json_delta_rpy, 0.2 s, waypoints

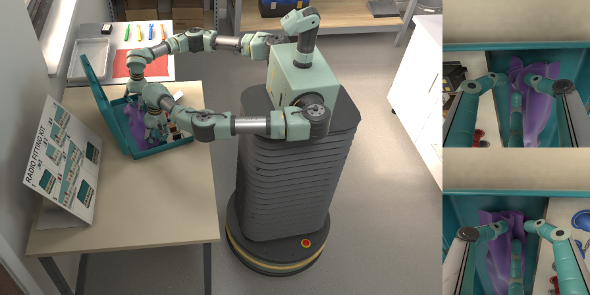R 636 -320 28, 10 2 -99, -95 28 -9, 29, tips 0 -23 147, 19 11 147, -19 11 147. L 578 -94 26, 9 2 -100, 72 68 8, 29, tips 0 22 147, 19 -12 147, -19 -11 147. Base. Camera 562 1130 1259, -14 -67 -73, -98 20 2

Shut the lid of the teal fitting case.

{"right": {"position": {"x": -0.4, "y": 0.2, "z": 8.1}, "thumb": {"thumb_x": 0.0, "thumb_y": 1.0, "thumb_z": -0.2}, "index": {"index_x": 0.0, "index_y": 0.0, "index_z": 0.2}, "middle": {"middle_x": 0.1, "middle_y": -0.2, "middle_z": 0.3}}, "left": {"position": {"x": -0.3, "y": 0.0, "z": 8.4}, "thumb": {"thumb_x": 0.0, "thumb_y": -0.3, "thumb_z": 0.1}, "index": {"index_x": 0.1, "index_y": -0.8, "index_z": -0.1}, "middle": {"middle_x": -0.4, "middle_y": -0.3, "middle_z": 0.0}}, "base": {"forward": 0.0, "left": 0.1, "turn_left": 0.0}}
